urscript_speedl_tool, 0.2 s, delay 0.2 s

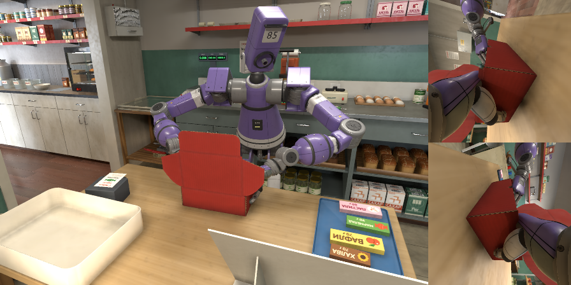R -112 546 953, -17 70 -69, 90 -18 -40, 5, tips 13 36 124, 21 55 123, 5 58 126, -12 61 122. L 98 544 877, -33 71 -62, 94 17 -31, 26, tips 12 -26 123, 21 -69 125, 4 -66 125, -12 -66 122. Base. Camera 580, -1 34 94, 100 3 0

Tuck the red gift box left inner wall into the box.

speedl(in_tool([0.000, 0.000, 0.000, 0.00, 0.00, 0.00]), a=5) # right
rq_move(255) # right
set_thumb([0.000, 0.000, 0.000]) # right
set_index([0.000, 0.000, 0.000]) # right
set_middle([0.000, 0.000, 0.000]) # right
set_ring([0.000, 0.000, 0.000]) # right
speedl(in_tool([-0.012, 0.005, -0.010, 0.00, 0.00, 0.00]), a=5) # left
rq_move(238) # left
set_thumb([0.010, -0.085, -0.044]) # left
set_index([-0.005, 0.055, -0.021]) # left
set_middle([0.004, 0.029, -0.011]) # left
set_ring([0.000, 0.000, 0.000]) # left
set_base([0.000, 0.000, 0.00])
